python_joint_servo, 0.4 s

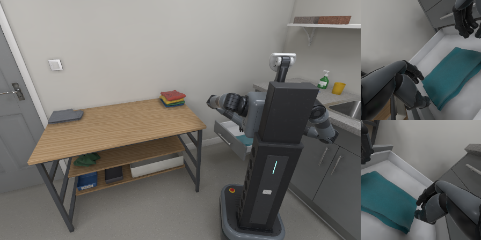R joints 9 44 -38 106 19 -44 30, 557 -183 629, 12 4 -99, 93 35 12, 11, tips 17 33 124, 25 60 125, 6 61 125, -14 60 121. L joints 64 35 -108 110 15 -82 127, 472 12 622, 9 2 -100, -97 -21 -9, 46, tips 17 -15 124, 26 -78 125, 6 -78 124, -15 -78 121. Torso joints 514. Base. Camera -970 396 1515, 87 12 -48, 13 -99 -1
right.servo_j([0.159, 0.772, -0.667, 1.854, 0.334, -0.768, 0.523])
right.gripper.move(0.011)
right.move_thumb(0.017, 0.033, 0.124)
right.move_index(0.025, 0.060, 0.125)
right.move_middle(0.006, 0.061, 0.125)
right.move_ring(-0.014, 0.060, 0.121)
left.servo_j([1.121, 0.606, -1.883, 1.919, 0.263, -1.427, 2.222])
left.gripper.move(0.046)
left.move_thumb(0.017, -0.015, 0.124)
left.move_index(0.026, -0.078, 0.125)
left.move_middle(0.006, -0.078, 0.124)
left.move_ring(-0.015, -0.078, 0.121)
torso.move(0.514)
base.move(0.000, 0.000, 0.000)

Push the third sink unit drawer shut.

right.servo_j([0.087, 0.707, -0.657, 1.975, 0.153, -0.881, 0.640])
right.gripper.move(0.002)
right.move_thumb(0.017, 0.035, 0.123)
right.move_index(0.024, 0.057, 0.125)
right.move_middle(0.006, 0.058, 0.124)
right.move_ring(-0.014, 0.058, 0.121)
left.servo_j([1.194, 0.734, -1.831, 2.089, 0.321, -1.463, 2.165])
left.move_thumb(0.017, -0.016, 0.124)
left.move_index(0.026, -0.078, 0.124)
left.move_ring(-0.016, -0.079, 0.121)
